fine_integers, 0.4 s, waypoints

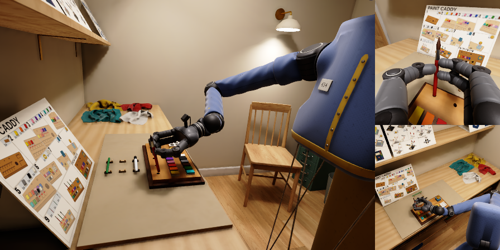R 742 -33 928, 84 48 -25, 50 -87 1, 2, tips 0 -14 159, 15 11 160, -15 10 160. Base. Camera 740 645 1237, -15 -94 -30, -99 13 8
74238,-3325,92783,-21843,-5985,-17020,216,0,-1428,15872,1517,1071,15994,-1517,1004,16018,0,0,0

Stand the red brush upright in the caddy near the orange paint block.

74591,-3083,91994,-21837,-5969,-17039,0,0,-1127,15703,1517,917,15905,-1517,749,15894,-1,3,4
